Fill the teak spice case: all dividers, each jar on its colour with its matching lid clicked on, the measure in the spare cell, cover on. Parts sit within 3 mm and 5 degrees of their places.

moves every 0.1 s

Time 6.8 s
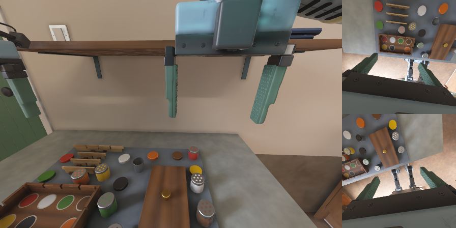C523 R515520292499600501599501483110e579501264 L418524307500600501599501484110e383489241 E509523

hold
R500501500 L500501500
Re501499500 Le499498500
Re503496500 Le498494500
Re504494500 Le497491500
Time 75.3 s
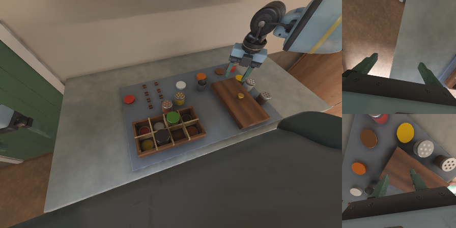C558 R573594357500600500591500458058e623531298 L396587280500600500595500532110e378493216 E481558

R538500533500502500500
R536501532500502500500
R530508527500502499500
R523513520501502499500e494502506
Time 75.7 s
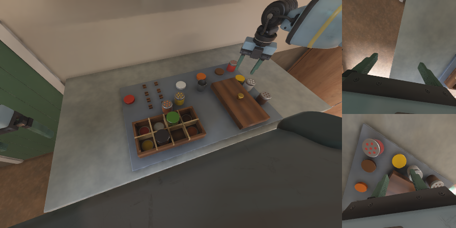C558 R587596370500600499590500456058e621532300 L396587280500600500595500532110e378493216 E481558

R512509511e496501504
R503503504e499498501
Re500499499
hold
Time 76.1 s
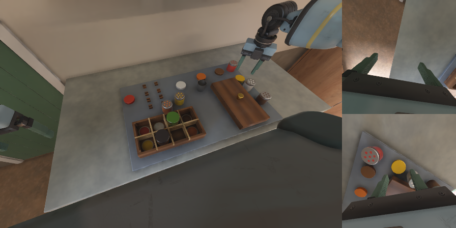C558 R589598372500600500589500455058e620532301 L396587280500600500595500532110e378493216 E481558

hold
R501517502
R501532504
R501532503
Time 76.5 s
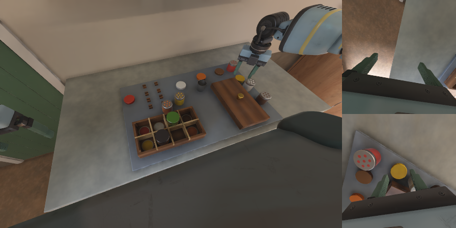C558 R590605373500600500589500455058e619535302 L396587281500600500595500532110e378493216 E481558

R500523501
R500512500
R500504499
hold
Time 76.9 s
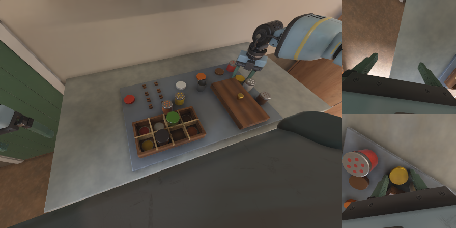C558 R590612372500600500589500455058e618537303 L396587280500600500595500532110e378493216 E481558

R500500500500500500479
hold
hold
hold
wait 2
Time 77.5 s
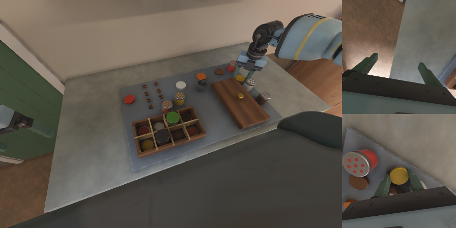C558 R590612373500600500589500455047e618537303 L396587280500600500595500532110e378493216 E481558

R500491500
R500481500
R500472500
R498468499
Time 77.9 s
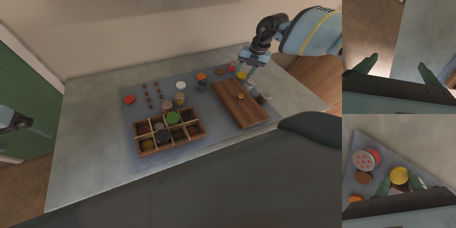C558 R590604373500600500589500455047e619535302 L396587280500600500595500532110e378493216 E481558

R489468495
R478472490e499487499 Le500500500
R464483485e497489501
R455494481e494494504
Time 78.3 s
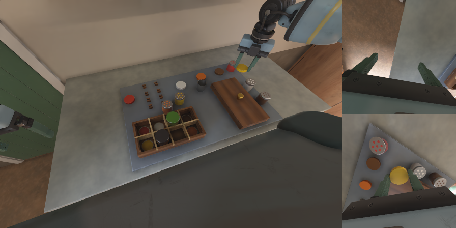C558 R580593369500600501589500455047e619530302 L396587281500600500595500532110e378493216 E481558

R452500479e491497507
R451500479e488497509
R451500480e485497511
R451500480e481496513
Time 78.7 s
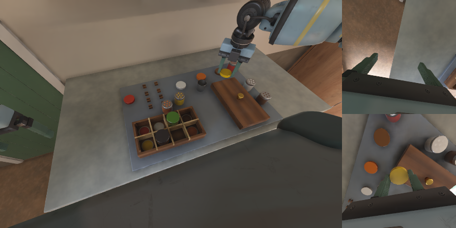C558 R558593359500600500589500455047e614529306 L396587280500600500595500532110e378493216 E481558

R451500480e479494513
R452500479500500500500
R452500479
R451500480
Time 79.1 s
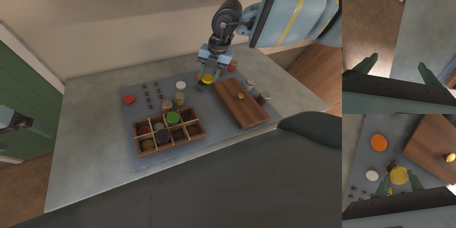C558 R537593350500600500589500455047e603527312 L396587280500600500595500532110e378493216 E481558

R451500480
R452500480e465495513
R457500482e468494510
R465500485
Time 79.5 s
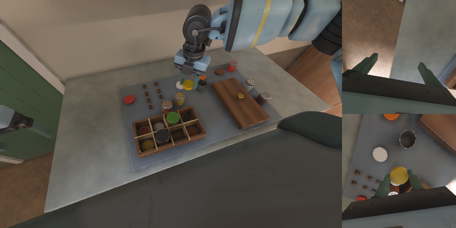C558 R516592341500600500589500455047e589525317 L396587280500600500595500532110e379493216 E481558

R480501491500500500500
hold
hold
hold
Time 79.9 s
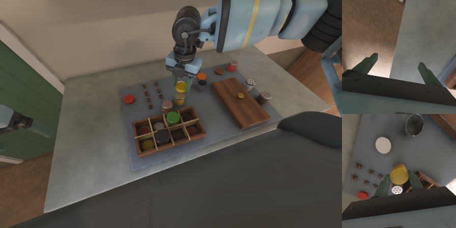C558 R511592339500600500589500455047e584525318 L396587280500600500595500532110e378493216 E481558

hold
hold
R497501494
R495503488
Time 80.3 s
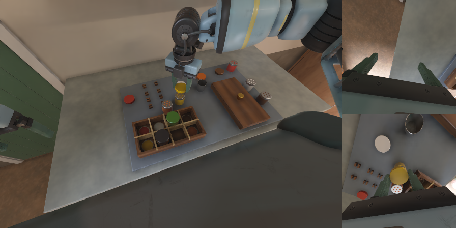C558 R510593337500600500589500455047e584525318 L396587280500600500595500532110e378493216 E481558

R496509491
R499516497
R500517500
R500515500
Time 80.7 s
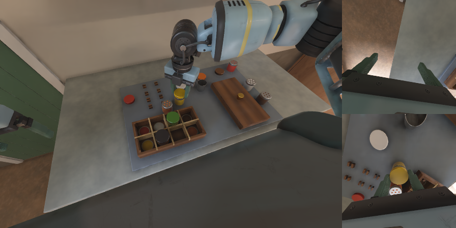C558 R509598335500600500589500455047e583527319 L396587280500600500595500532110e378493216 E481558

R500512500
R500510500
R500510500
R500513500
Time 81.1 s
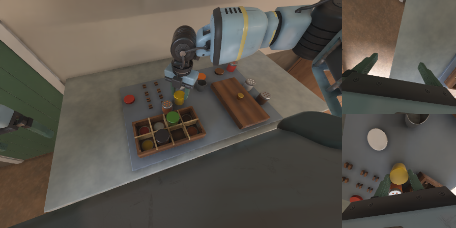C558 R509602335500600500589500455047e583529320 L396587281500600500595500532110e378493216 E481558

R500514500
hold
hold
R500506500
R500499500
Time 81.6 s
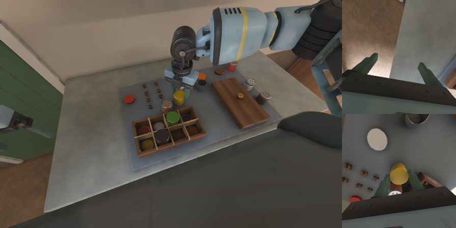C558 R509602335500600500589500455047e583529320 L396587280500600500595500532110e378493216 E481558

R500493500
R499485499e500489500
R497473493
R492464486
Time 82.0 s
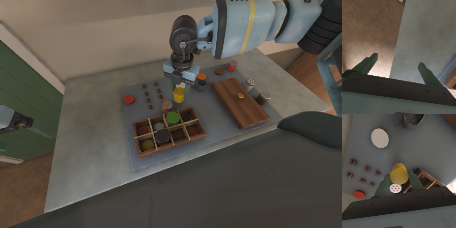C558 R508594333500600500589500455047e583526319 L396587281500600500595500532110e378493216 E481558

R484468473
R477477462
R474487455e476487501
R472495453500500500500e471488501
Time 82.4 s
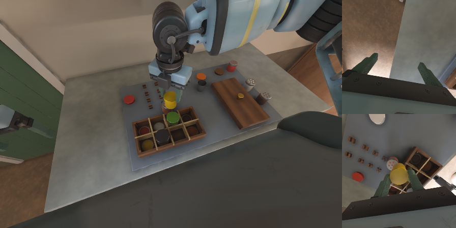C558 R498585316500600500589500455047e576519319 L396587281500600500595500532110e378493216 E481558

R472499453
R472500453500500500500
R472500453
R472501453
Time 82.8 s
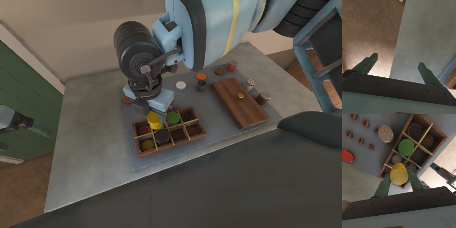C558 R487585298500600500589500455047e560516319 L396587281500600500595500532110e378493216 E481558

R476504458e462496494
R481506467e469498494
R489504482e482499496
R496501494e495500499
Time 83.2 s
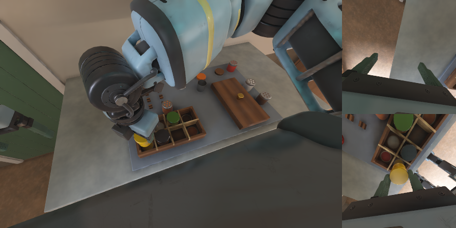C558 R479587283500600500589500455047e547515316 L396587281500600500595500532110e379493216 E481558

hold
hold
hold
R499516501
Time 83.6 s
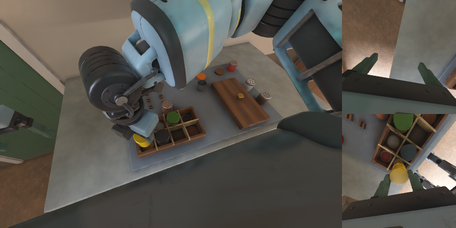C558 R479587283500600500589500455047e547515316 L396587280500600500595500532110e378493216 E481558

R499531501
R500532501501500500500
R500523501
R500514500
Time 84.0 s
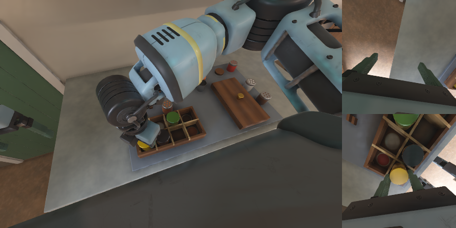C558 R479599283500600500589500455047e545522317 L396587280500600500595500532110e379493216 E481558

R500507500500500500511
hold
hold
hold
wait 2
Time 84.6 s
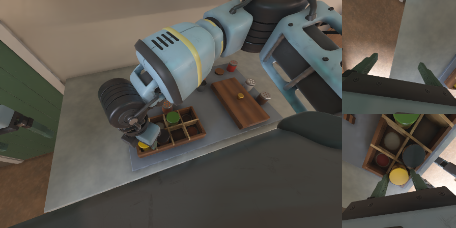C558 R479601283500600500589500455058e544523318 L396587280500600500595500532110e378493216 E481558

R500492500
R501485502
R507485514
R513488529e526493504
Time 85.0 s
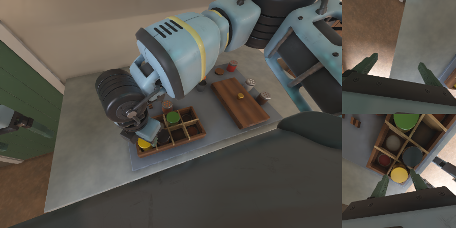C558 R480596286500600501589500455058e548521318 L396587281500600500595500532110e379493216 E481558

R518494540e533496505
R520498545e535502505
R521500547e534505504
R521500547499500500500e531504502
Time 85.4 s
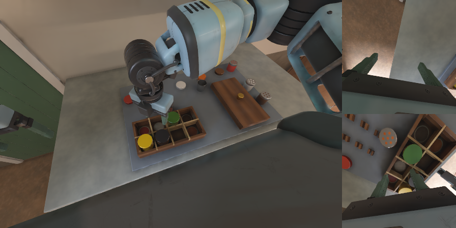C558 R488594305500600500589500455058e562521320 L396587280500600500595500532110e378493216 E481558

R521500547e527502500
R521501546
R521499546
R520499547
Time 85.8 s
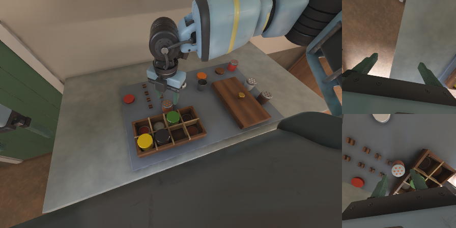C558 R498593326500600500589500455058e573522320 L396586280500600500595500532110e379492215 E481558

R520501547
R521500547
R521500546
R520501545500500500500e503502500
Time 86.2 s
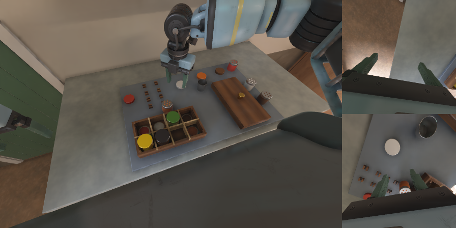C558 R507593347500600500589500455058e578525320 L396586280500600500595500532110e379492215 E481558

R516507538
R512513529
R507512515
hold
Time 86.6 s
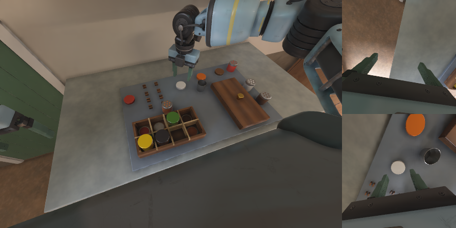C558 R513598360500600500589500455058e578529320 L396587280500600500595500532110e378493216 E481558

hold
hold
R499517501
R498533502
